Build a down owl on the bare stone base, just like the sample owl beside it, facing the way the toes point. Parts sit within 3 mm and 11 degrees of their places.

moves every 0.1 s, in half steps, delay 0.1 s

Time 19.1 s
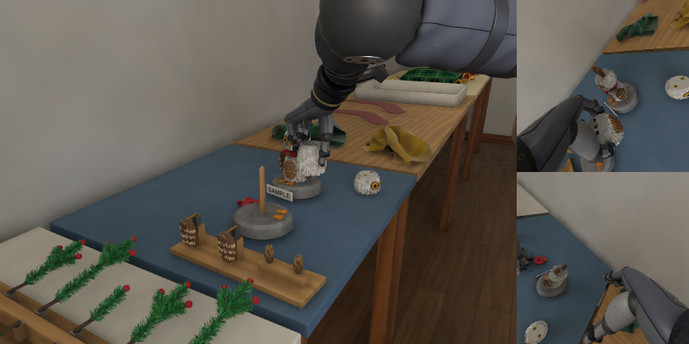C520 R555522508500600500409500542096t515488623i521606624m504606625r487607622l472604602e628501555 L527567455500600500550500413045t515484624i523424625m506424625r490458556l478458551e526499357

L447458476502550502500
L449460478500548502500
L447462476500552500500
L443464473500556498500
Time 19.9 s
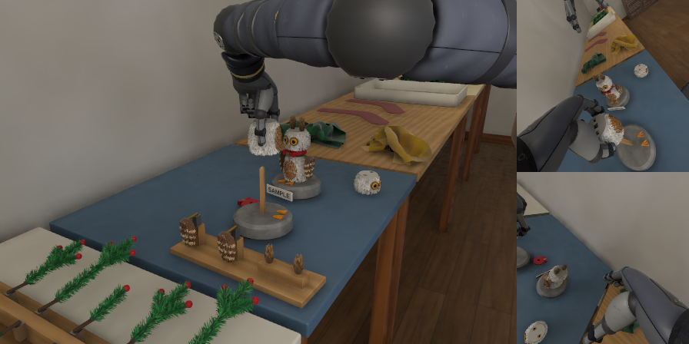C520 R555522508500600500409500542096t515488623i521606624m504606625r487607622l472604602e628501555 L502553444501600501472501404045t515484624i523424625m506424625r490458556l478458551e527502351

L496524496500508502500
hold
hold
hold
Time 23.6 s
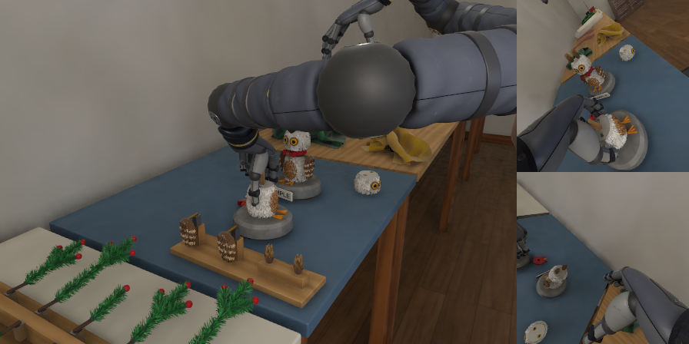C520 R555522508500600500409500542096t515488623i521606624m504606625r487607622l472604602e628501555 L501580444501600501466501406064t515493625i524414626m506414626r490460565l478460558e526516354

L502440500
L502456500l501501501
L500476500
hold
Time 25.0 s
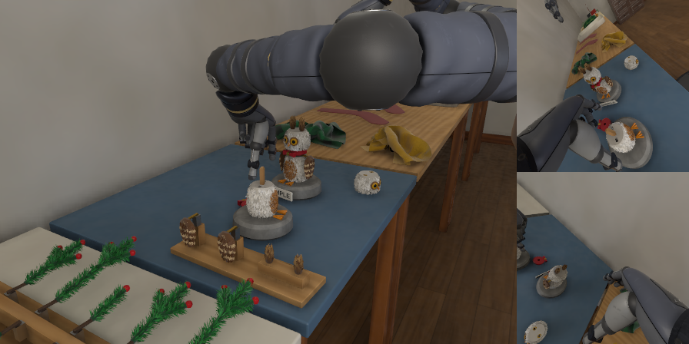C520 R555522508500600500409500542096t515488623i521606624m504606625r487607622l472604602e628501555 L501567444501600501465501406069t515510624i517396624m506456581r490460566l479461560e526510353

hold
Lm500500499
L498498498500498500500t500490502i500509502
L490492492500488500500t500482502i500517502
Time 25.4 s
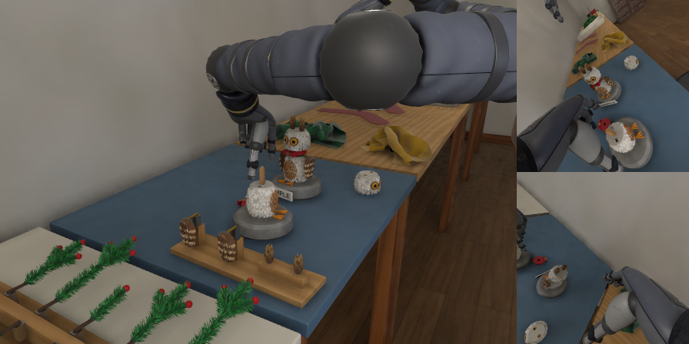C520 R555522508500600500409500542096t515488623i521606624m504606625r487607622l472604602e628501555 L501567444501600501466501406071t515512623i515395624m506456575r490460566l479461560e526510353

L479490483500476500500i500516501
L465496470500460500500t500488500i500511500
L452506462500448500500t500489500i500510500
L448512458500442500500t500497500i500502500e514482463
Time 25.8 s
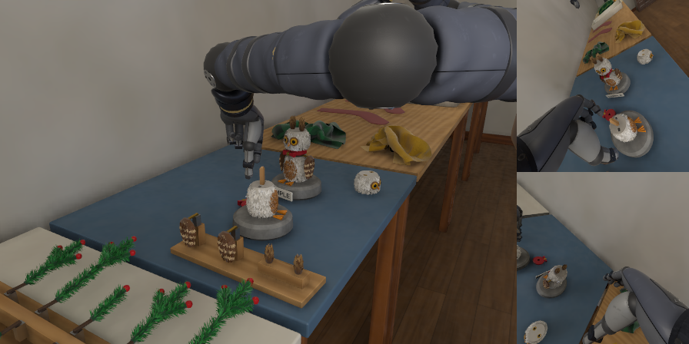C520 R555522508500600500409500542096t515488623i521606624m504606625r487607622l472604602e628501555 L496566440501600501483501401045t515494625i516413626m506456574r490460566l479461560e527509348

L446516456500440502500t500493500i500506500m500500498r500500499l500500499
L446516456500440502500t500497500m500500499r499500500l500499500
L448516456500440500500m500500501l500500501
L446514458500440500500t500497500i500503500m500500501r500500501l500500501
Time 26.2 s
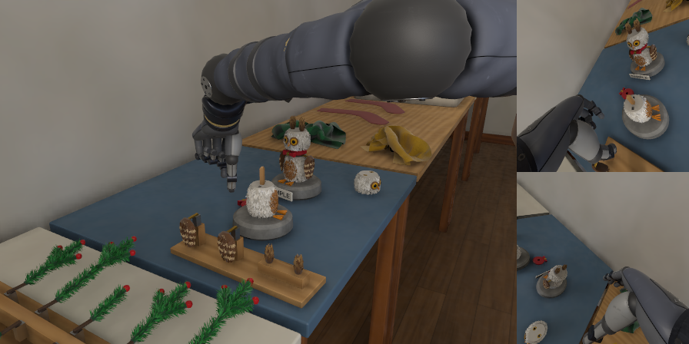C520 R555522508500600500409500542096t515488623i521606624m504606625r487607622l472604602e628501555 L483569430500600501532501405032t515486625i516421626m506456573r490460566l479461559e530506341

L446516458498440500500t500496499i500505499r501500500l500500499
L448518460498442500500t500498500i499501500l500500499e502484500
L452520462500444500500e498486506
L463524470500456500500l500500501
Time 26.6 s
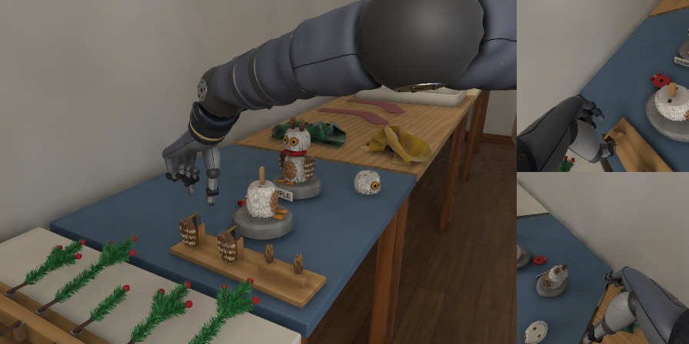C520 R555522508500600500409500542096t515488623i521606624m504606625r487607622l472604602e628501555 L471573421500600500570500428028t515483624i515424625m506456574r491460566l479461559e531503339

L475526479500470500500r499500500
L485516489
L496504496498496500500
hold
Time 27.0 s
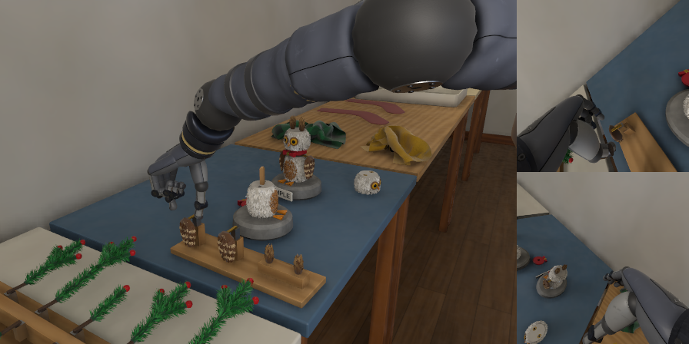C520 R555522508500600500409500542096t515488623i521606624m504606625r487607622l472604602e628501555 L466577417500600501582500442029t515484625i515423626m506456574r490460566l478461560e531503340

L502500502
L500502502
L500514502
L500526500
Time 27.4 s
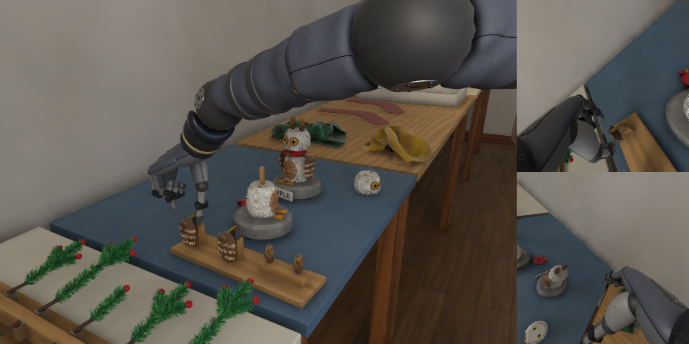C520 R555522508500600500409500542096t515488623i521606624m504606625r487607622l472604602e628501555 L467578417500600500582500443029t515484625i515423626m506456574r490460566l478461560e531503341

L500534500
L500536500
L500530500
L502524500
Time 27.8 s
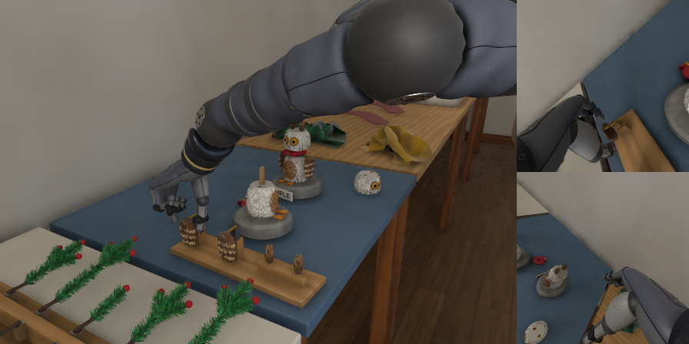C520 R555522508500600500409500542096t515488623i521606624m504606625r487607622l472604602e628501555 L467585417500600500582500443029t515484625i515423626m506456574r490460566l478461560e530506342

L502512500
hold
hold
Lt500495500i500506500
hold
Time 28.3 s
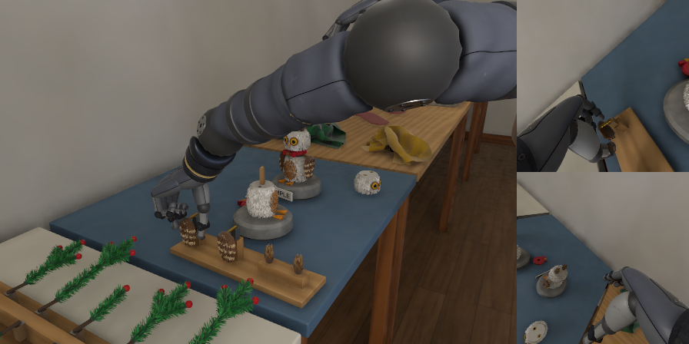C520 R555522508500600500409500542096t515488623i521606624m504606625r487607622l472604602e628501555 L467587417500600500582500442029t515484625i515423626m506456574r490460566l478461560e530508343

Lt500495500i500506500
Lt500495500i500507500
Lt500495500i500507500
L500500500t500499499i500503499
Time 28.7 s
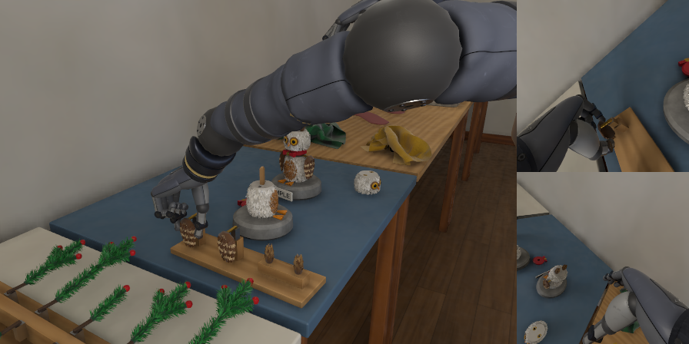C520 R555522508500600500409500542096t515488623i521606624m504606625r487607622l472604602e628501555 L467587417500600500582500443020t515478625i515429626m506456574r490460566l478461560e530508343

Lt500495498i501506498m500500499l501500499
Lt500490498i501510498m500500497r500500497l501500497
Lt501487497i502512497
Lt501488498m500500497r500500497l501500497
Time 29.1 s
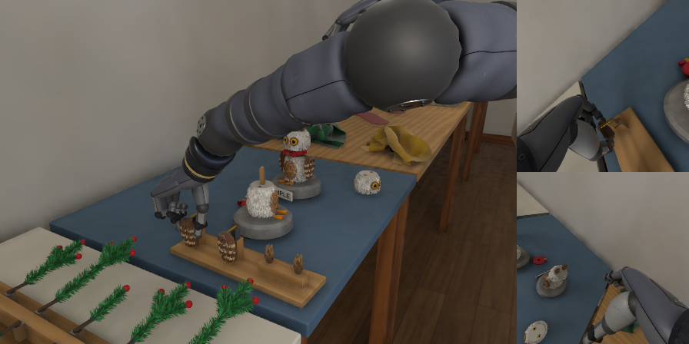C520 R555522508500600500409500542096t515488623i521606624m504606625r487607622l472604602e628501555 L467587417500600500582500443017t515477624i515432625m506456572r490460564l479461558e530508343

Lt501488498i502512497m500500497r500500497l501500497
Lm500500497
Lm500500497r500500497l500500498
L500498500m500500497r500499497l500500498
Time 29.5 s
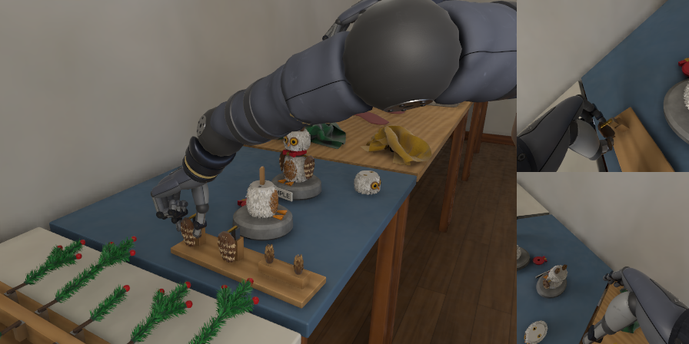C520 R555522508500600500409500542096t515488623i521606624m504606625r487607622l472604602e628501555 L467587417500600500582500443015t515475624i516434625m506456569r490460561l479461555e530508343

L500492500
L500482500m500500497r500499498l500499498
L500476500
L500474500
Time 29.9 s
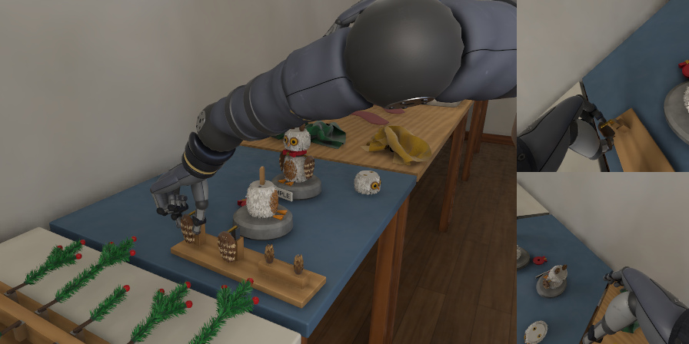C520 R555522508500600500409500542096t515488623i521606624m504606625r487607622l472604602e628501555 L467585417500600500582500443014t515475624i516434625m506456565r490459558l479460553e530507342

L500482500m500499498r500499499l500499499
hold
hold
L502478504500506500500t501490498r500499499l500499499e502488498
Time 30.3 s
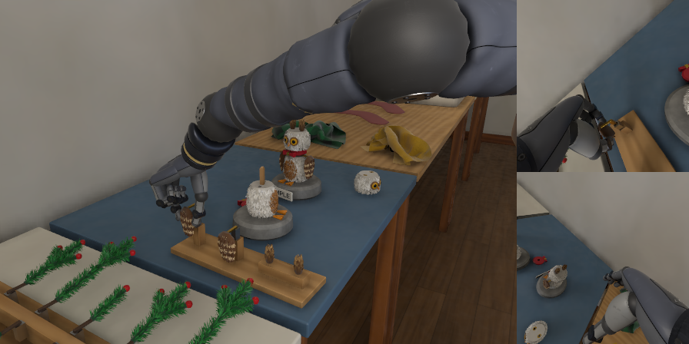C520 R555522508500600500409500542096t515488623i521606624m504606625r487607622l472604602e628501555 L467582417500600500582500443015t515475624i516434625m506455563r490459557l478459552e530506341

L506456506500514500500e506480492
L515442513500530502500e507482488
L523440521500548500500e506486492
L527448525500556500500
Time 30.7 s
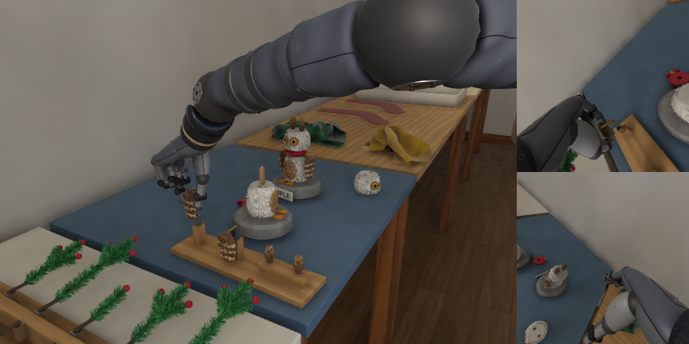C520 R555522508500600500409500542096t515488623i521606624m504606625r487607622l472604602e628501555 L469572419499600500571500430015t515475624i516434625m506455563r490458556l478458551e531503340

L527460527498558500500
L527470527498560502500
L527476529500560502500
L527478527500560500500
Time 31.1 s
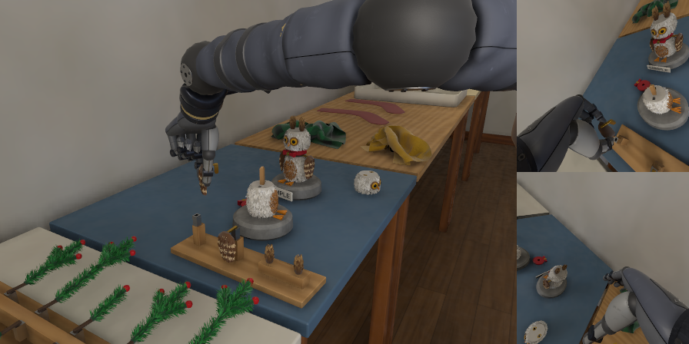C520 R555522508500600500409500542096t515488623i521606624m504606625r487607622l472604602e628501555 L474565424499600499540500408015t515475624i516434625m506455563r490458556l478458551e531503340

L527480527500560500500
L527484527500560502500e486508535
L527486527500560502500e484502543
L527486527500560502500e484504547
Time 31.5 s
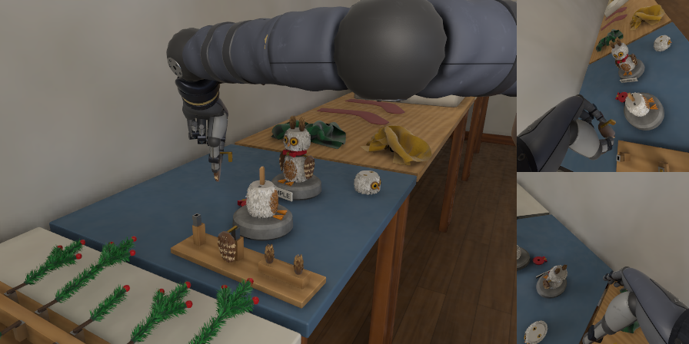C520 R555522508500600500409500542096t515488623i521606624m504606625r487607622l472604602e628500555 L481560431498600500490500400015t515475624i516434625m506455563r490458556l478458551e528506346

L527486527500560502500e484502553
L527486527500558502500t502490498i500509498r499499500
L527484527500558502500
L527484527500560502500
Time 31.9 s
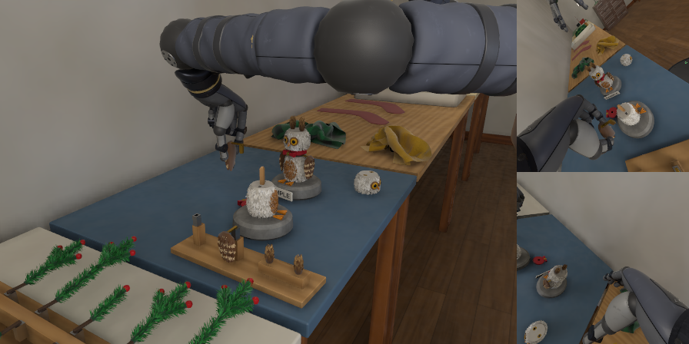C520 R555522508500600500409500542096t515488623i521606624m504606625r487607622l472604602e628501555 L487557437497600502448500415015t516475624i515434625m506455563r490457556l478458551e525507357

L527486527500560500500
L527488527500558500500
L527488527500558500500e499490566
L527490527500558502500e501490566
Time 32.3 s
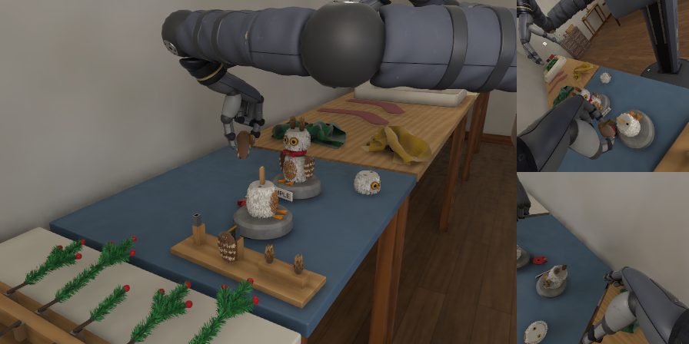C520 R555522508500600500409500542096t515488623i521606624m504606625r487607622l472604602e628501555 L493554443497600504416500446015t516475624i515434625m506455563r490457556l478458551e523507371

L527492527500558502500e503490570
L527496527500560500500
L525496527502560500500
L527506527502558500500
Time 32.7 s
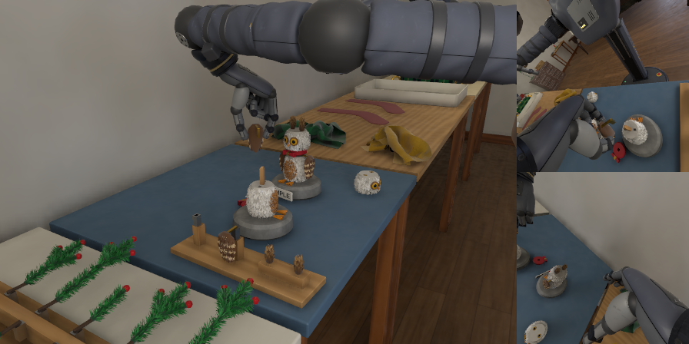C520 R555522508500600500409500542096t515488623i521606624m504606625r487607622l472604602e628501555 L499552449499600506401500488015t516475624i515434625m506455563r490457556l478458551e524505386

L527516525500556500500
L523542521500548500500
L517570517500536500500e512526538
L508582508500520500500
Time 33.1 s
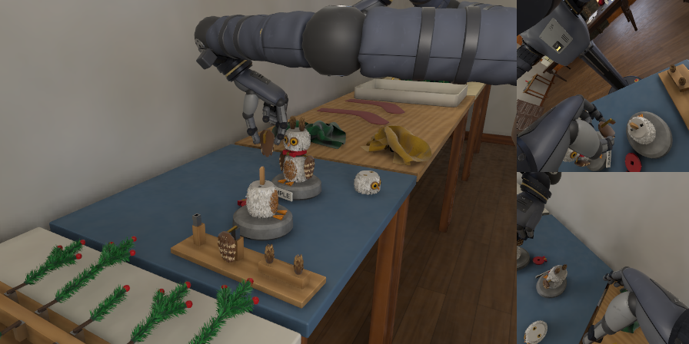C520 R555522508500600500409500542096t515488623i521606624m504606625r487607622l472604602e628501555 L504559454502600507404500526015t516475624i515434625m506455563r490457556l478458551e526508399

L500578500
L498560494
L498540492
L498518494
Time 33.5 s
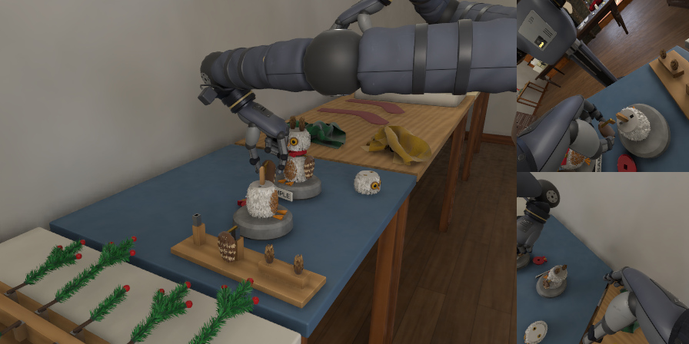C520 R555522508500600500409500542096t515488623i521606624m504606625r487607622l472604602e628501555 L504574454502600506405500532015t516475624i515434625m506455563r490457556l478458551e527515402

hold
Lt500490497i502510497
L500500498
hold
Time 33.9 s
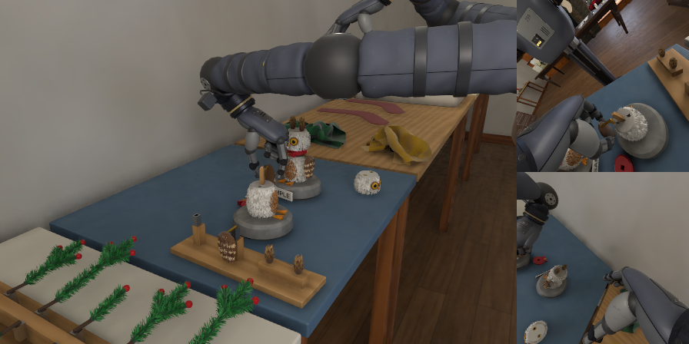C520 R555522508500600500409500542096t515488623i521606624m504606625r487607622l472604602e628501555 L504575453502600506405500532015t516475624i515434625m506455563r490457556l478458551e527516401

L500500500500502502500
L500502500500504504500
L500504498498508504500
L502506496498508504500
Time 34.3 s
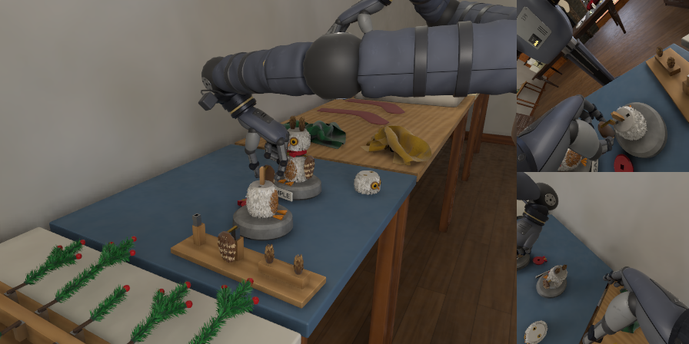C520 R555522508500600500409500542096t515488623i521606624m504606625r487607622l472604602e628501555 L504576453500600506406498534015t515475624i516435625m506455563r490457556l478458551e527516401

L502508498
L500508498498502502500
L500510498
hold
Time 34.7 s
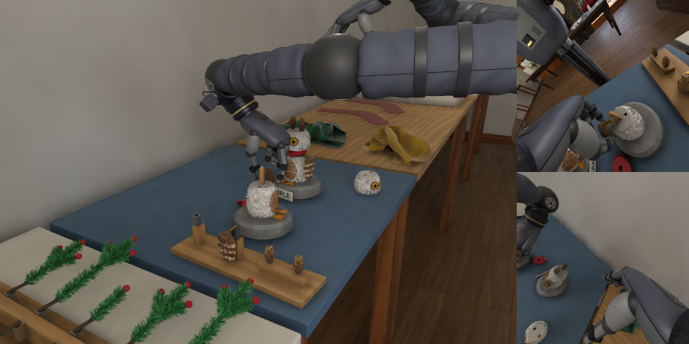C520 R555522508500600500409500542096t515488623i521606624m504606625r487607622l472604602e628501555 L504577453499600505407497537015t515475624i516435625m506455563r490457556l478458551e527517401

L500502500
hold
hold
L500492500t503490498i501508498
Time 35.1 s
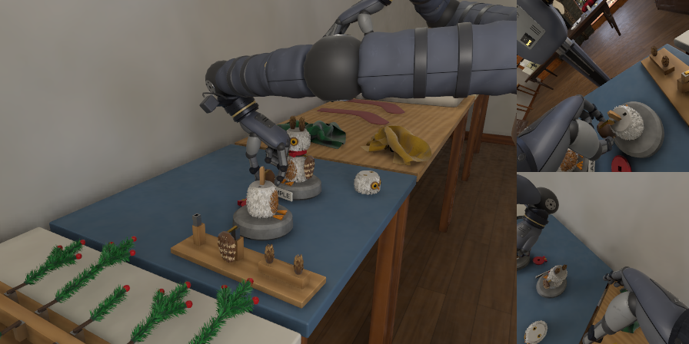C520 R555522508500600500409500542096t515488623i521606624m504606625r487607622l472604602e628501555 L504578453498600505407497537014t515475624i516435625m506455563r490457556l478458551e527517401

L500486500
hold
L500496500
hold
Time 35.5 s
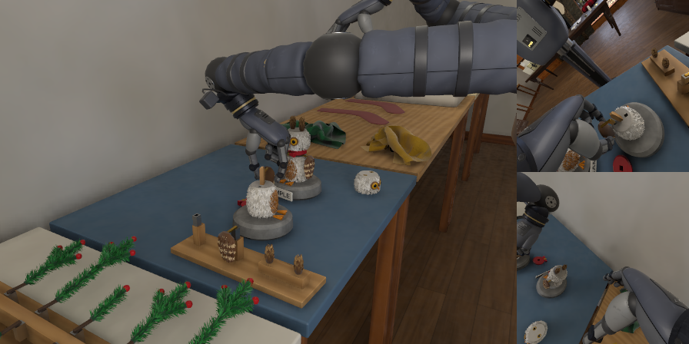C520 R555522508500600500409500542096t515488623i521606624m504606625r487607622l472604602e628501555 L504576453498600505407497537015t516475624i516434625m506455563r490457556l478458551e527516401

hold
L502502498504500498500
L502506498508500496500
L502510498
L502512500
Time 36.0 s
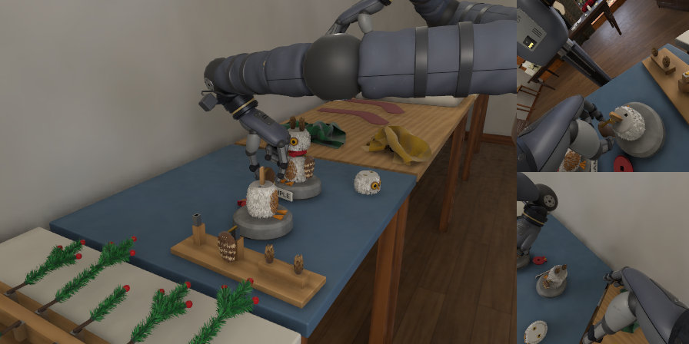C520 R555522508500600500409500542096t515488623i521606624m504606625r487607622l472604602e628501555 L504577453499600507407497537015t516475624i516434625m506455563r490457556l478458551e527517400

L500508500502500500500
hold
hold
hold
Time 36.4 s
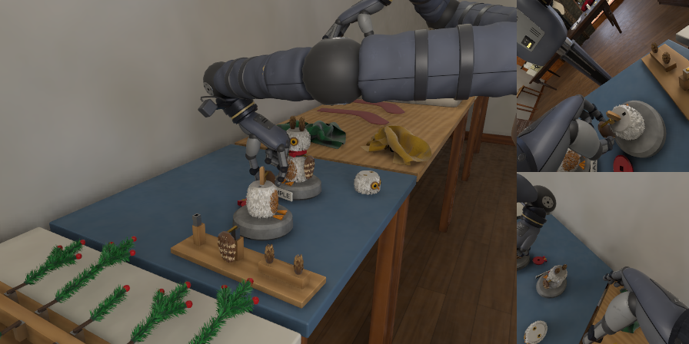C520 R555522508500600500409500542096t515488623i521606624m504606625r487607622l472604602e628501555 L504578453500600509407497537015t516475624i516434625m506455563r490457556l478458551e527518399

L500506500498498498500
L500512500t500490498i501509498
L500514502498498498500
L498512502498498498500
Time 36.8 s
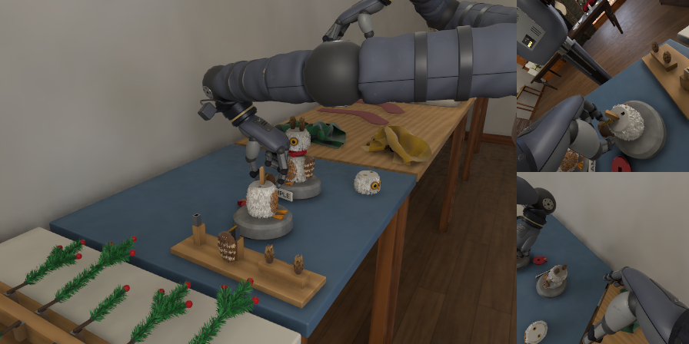C520 R555522508500600500409500542096t515488623i521606624m504606625r487607622l472604602e628501555 L504580453501600508407498536015t516475624i515434625m506455563r490457556l478458551e527519400

hold
hold
hold
Lt500495499i500505499
Lt500499500i500500501
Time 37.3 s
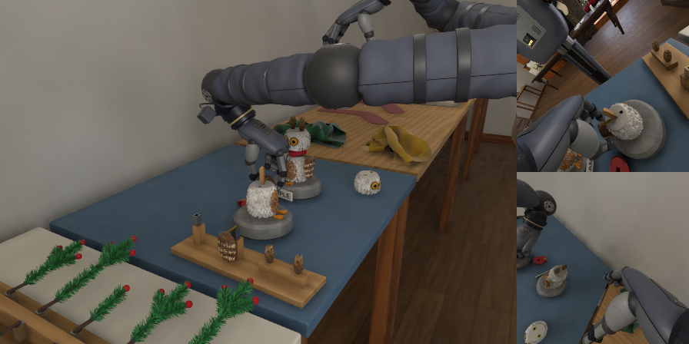C520 R555522508500600500409500542096t515488623i521606624m504606625r487607622l472604602e628501555 L504581453502600507406499535015t516474624i515434625m506455563r490457556l478458551e528520402

Lt500501500i500499500
Lt500503500i500498500
Lt500504500i500497499
Lt500506500i500493500m500501503r500501502l500501501
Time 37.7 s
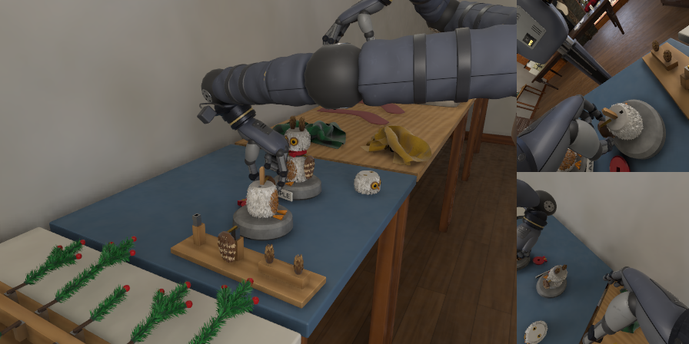C520 R555522508500600500409500542096t515488623i521606624m504606625r487607622l472604602e628501555 L504581453502600507406499535017t515476624i515432626m506455563r490457556l478458551e528520402

Lt500504500m500501506r500500504l501503503
Lm500500506r500501504l500501504
Lm500500506r501503504l501501506
Lm500500506r500502504
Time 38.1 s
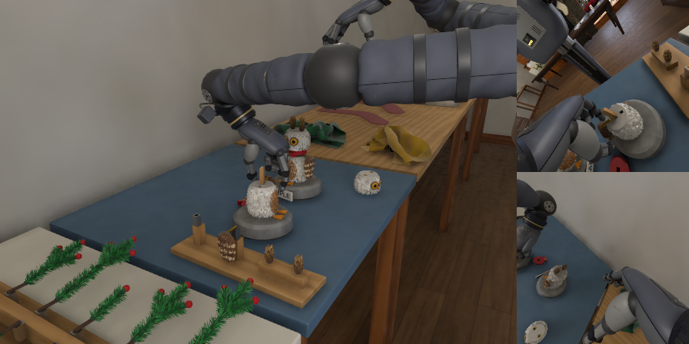C520 R555522508500600500409500542096t515488623i521606624m504606625r487607622l472604602e628501555 L504581453502600507406499535025t515481624i515425626m506456568r490458560l478460553e528520402

Lr500501505l501501504
hold
hold
L500478498l500500501e496482496
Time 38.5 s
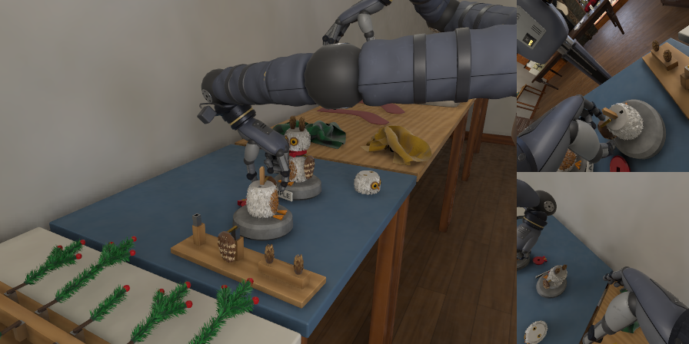C520 R555522508500600500409500542096t515488623i521606624m504606625r487607622l472604602e628501555 L504581453502600507406499535026t515482624i515425626m506456574r490460565l479461559e528520402

L500454494e491466488
L498430490500490500500
L495422484500478500500t500502501i500498500
L491434476498462500500
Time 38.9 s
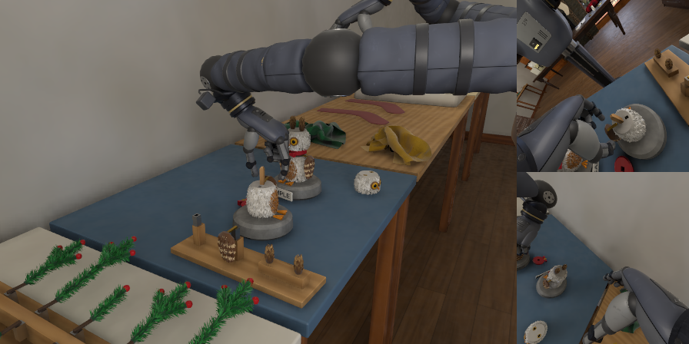C520 R555522508500600500409500542096t515488623i521606624m504606625r487607622l472604602e628501555 L504572452502600507405499532026t515482624i515425626m506456574r490460566l478461560e526514399

L489454468498448498500
L486472465500442498500
Re500500500 L486484465500440500500e492490416
L488492464498440500500e496492416
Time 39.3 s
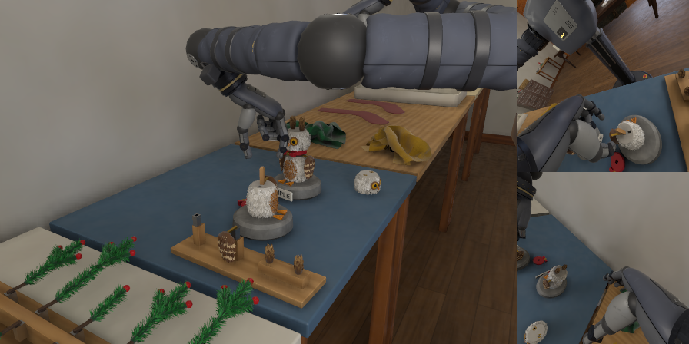C520 R555522508500600500409500542096t515488623i521606624m504606625r487607622l472604602e628501555 L502562447500600507400500503029t515484625i515423626m506456574r490460566l478461560e523510384

L488496464498440498500e502498416
L486500465500440498500e506502416
L486504465500440498500e510502417
L486506465500440498500e513498423
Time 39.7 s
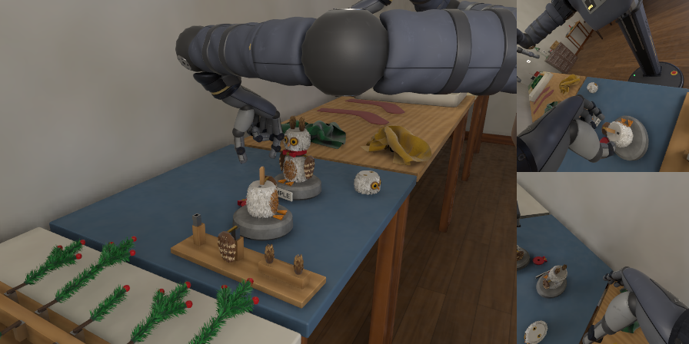C520 R555522508500600500409500542096t515488623i521606624m504606625r487607622l472604602e628501555 L499560439497600505409500459029t515484625i515423626m506456574r490460566l478461560e523509366

L486506465498440500500
L486506467498440500500
L488508466500440498500
L488510464500440498500
